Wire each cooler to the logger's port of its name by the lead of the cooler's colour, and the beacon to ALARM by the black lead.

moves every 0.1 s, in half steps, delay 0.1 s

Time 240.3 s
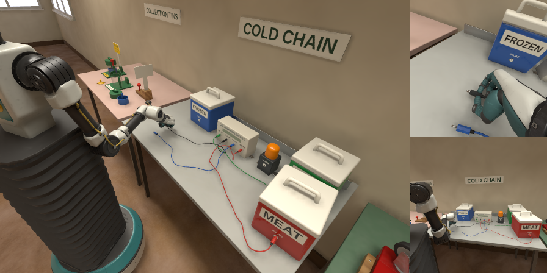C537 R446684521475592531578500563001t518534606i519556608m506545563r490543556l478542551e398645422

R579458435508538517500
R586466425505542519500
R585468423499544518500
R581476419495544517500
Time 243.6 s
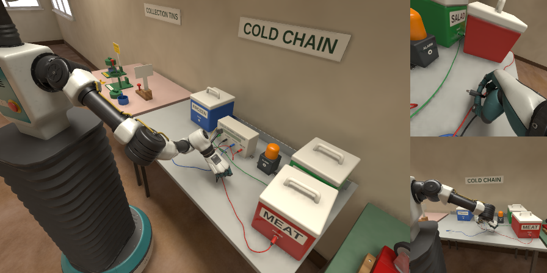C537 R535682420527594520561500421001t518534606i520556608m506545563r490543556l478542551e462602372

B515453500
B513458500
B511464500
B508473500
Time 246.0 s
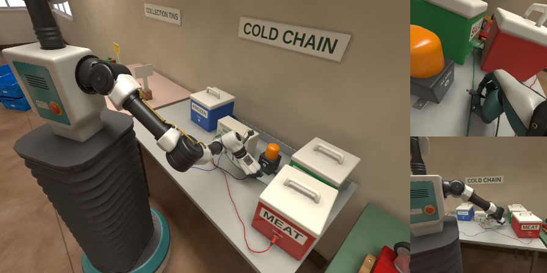C537 R568684422526594520560500420001t519534606i520556608m506545563r490543556l478542551e488612376

hold
R509498511500498500500
R520498520
R523496523500498500500
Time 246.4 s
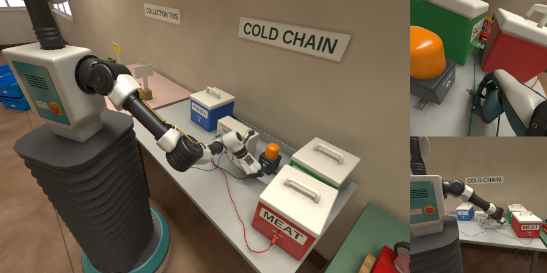C537 R570684423526594520561500421001t519534606i520556608m506545563r490543556l478542551e488613377

R520496522500498500500
R516496518
R512496516502498499500
R510496513
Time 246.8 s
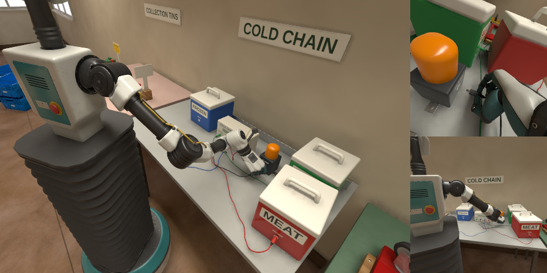C537 R575685427526594520562500421001t519534606i520556608m506545563r490543556l478542551e487617384

R510498510499498498500
R506496508
R505496506
hold
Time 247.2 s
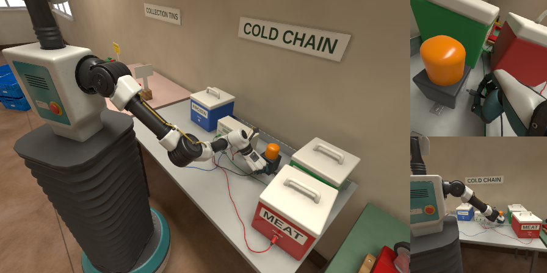C537 R577685429526594521563500422001t519534606i520556608m506545563r490543556l478542551e487619388

hold
hold
hold
hold
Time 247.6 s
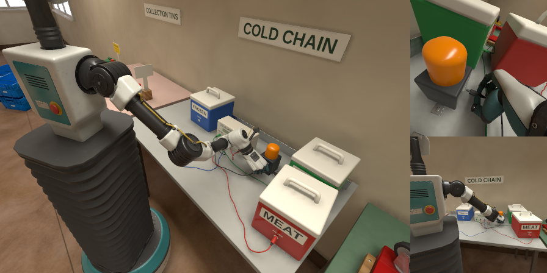C537 R577685429526594521563500422001t519534606i520556608m506545563r490543556l478542551e487619389

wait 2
R498496501
R501496502
R504496505
R505496506
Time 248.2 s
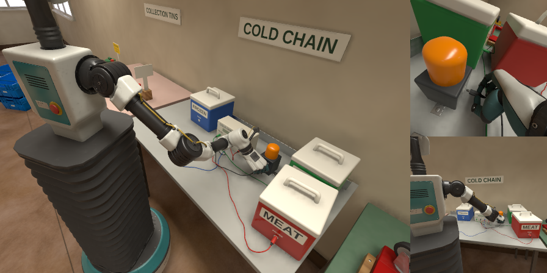C537 R577685429526594520563500422001t519534606i520556608m506545563r490543556l478542551e487619389

R503496508
R502496506
R503496508
R505494506502500499500t501508496i501490494
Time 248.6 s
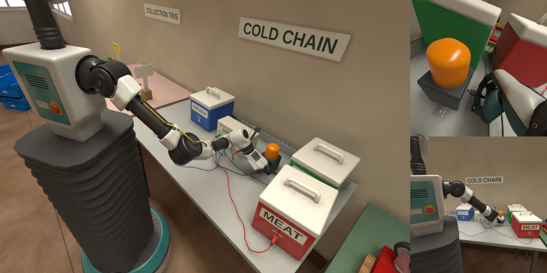C537 R578685430526594520562500422001t519534606i520556608m506545563r490543556l478542551e487620391

Rt501510495i501489493
R502496503t502512494i502487492
Rt502514493i502485491
Rt502516491i502484489
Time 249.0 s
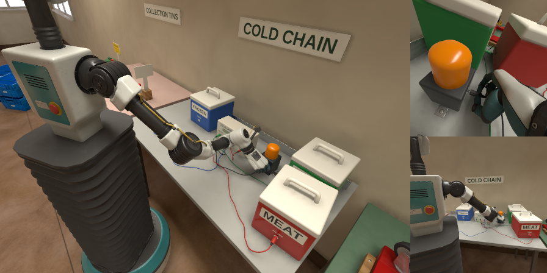C537 R579684431526594521562500422001t518534606i520556608m506545563r490543556l478542551e487620392

Rt503517490i504483489
hold
R501496502
R504498502
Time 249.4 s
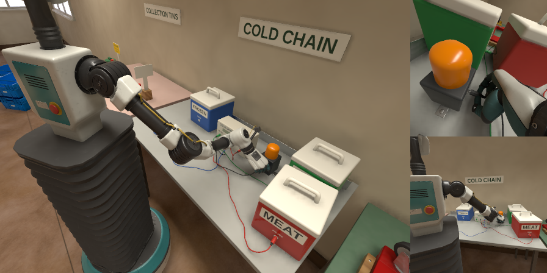C537 R579685431526594521563500422001t518534606i519555608m506545563r490543556l478542551e487620392

R502494503
R501490504
R501492504
R500496503
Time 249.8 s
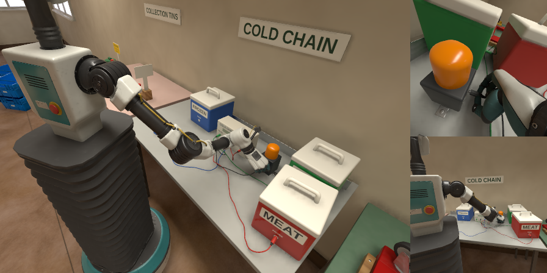C537 R579684431526594521563500422001t518534606i519555608m506545563r490543556l478542551e487620392

hold
hold
R501496507500510500500t503519488i504482487
R500496510500516500500
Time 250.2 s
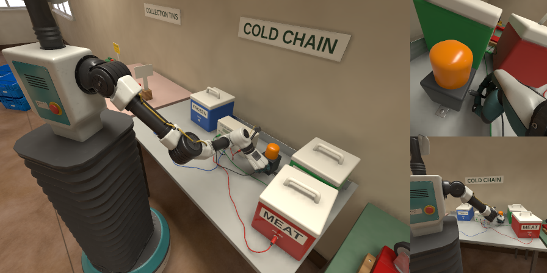C537 R579685431526594521563500422001t518534606i519555608m506545563r490543556l478542551e487620392

R503494510500514500500t504519488
R506494511500508500500
R511494511500504500500
R514494512
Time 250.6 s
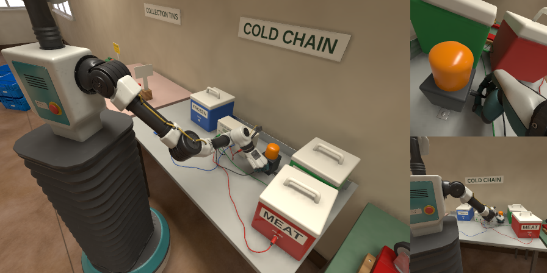C537 R579685432528594519555500417001t517535606i519556608m506545563r490543556l478542551e487622398

R513494513
R511494511
hold
Rt504519488
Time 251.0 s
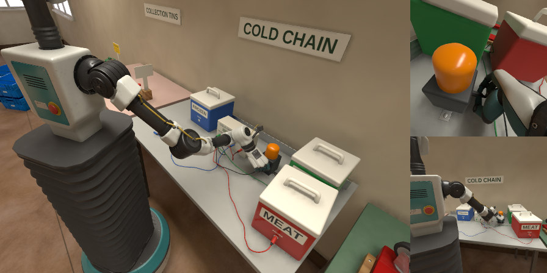C537 R580685432528594518555500416000t516535606i519556608m506545563r490543556l478542551e487622401

hold
hold
R508496514
R507496515
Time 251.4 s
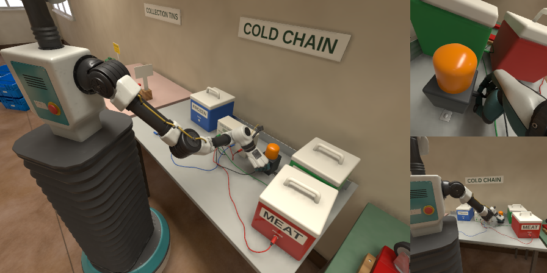C537 R581685432528594518554500416000t515535605i519556608m506545563r490543556l478542551e487622401

R508498514
R511500511
R512498509
R512494509
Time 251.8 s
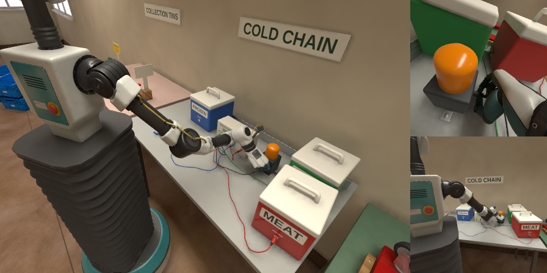C537 R581685433528594518554500416000t514536605i519556607m506545563r490543556l478542551e487623402

R513492510
R511492511
R510494513
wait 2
R504496505
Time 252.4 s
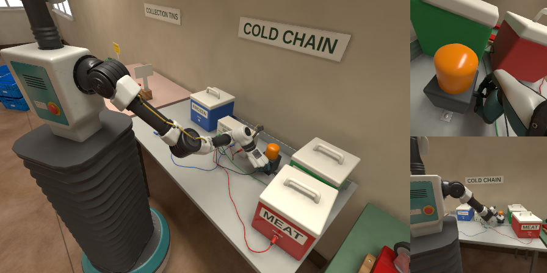C537 R581685433528594518554500416000t514536605i519556607m506545563r490543556l478542551e487623402

R497496500
R496496498
R496496498
R494496499
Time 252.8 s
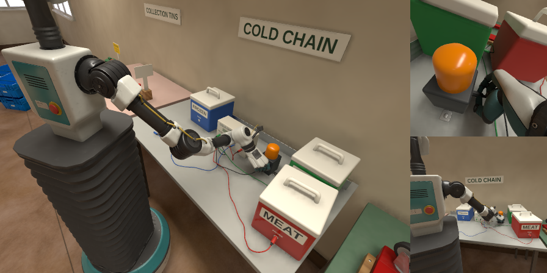C537 R581685432528594519555500416000t515535605i519556607m506545563r490543556l478542551e487622400

hold
Rt504517489i504482488
R497496500t503512493i503486492m500500499r500501499
Rt502508496i502491495
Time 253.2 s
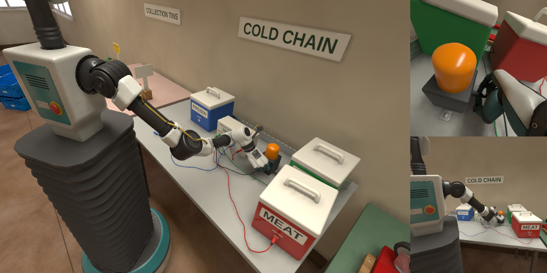C537 R580685432528594518555500416000t516535606i519556608m506545563r490543556l478542551e487622399

R497496500t501503499i501496499r500500499
R498496501t500499500i500501500m500500501r500499500
Rt499497500i499503500m500500501
R497496500t500495499i499504499
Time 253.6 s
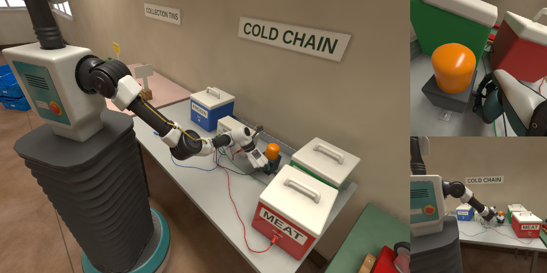C537 R580684432528594518555500416002t516534606i519557609m506545562r490543555l478542551e487622399

R493490495t500489501i498511499m500499505r500499504l500498503
R487482490t501492501m500499506r500497505l500499503
R478474482t501497501i499506500m500500506r500498507l501498506
R470468475m500500506r500499503l501499503
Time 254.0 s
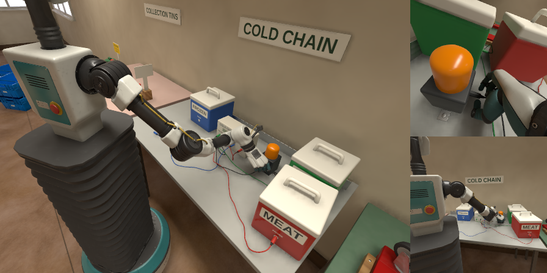C537 R579683431528594518555500416016t516525607i517567608m506544567r490541558l478541553e487621396

R465468472m500500505r500500502l501498504
R466472473m500499504r500500502
R474480480l500499502
R484486490r500500502l500500502
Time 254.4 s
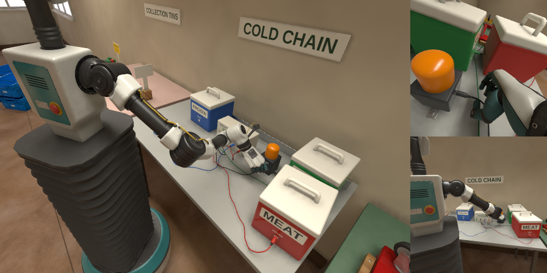C537 R573678426528594518555500416015t517526607i517568608m506544573r490540563l479539557e490612381

R490492497r500500502
hold
R497496500
Rr500500501
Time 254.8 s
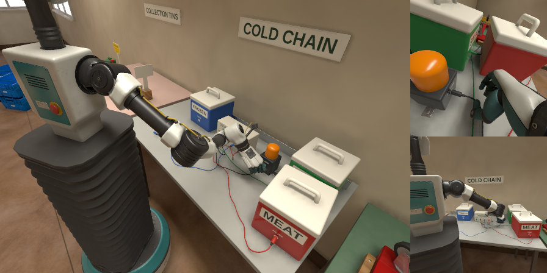C537 R571676424528594518555500416015t517526607i517568608m506543574r490540565l479539559e492607378

hold
hold
R473490527492486506500
R445482553486470511500
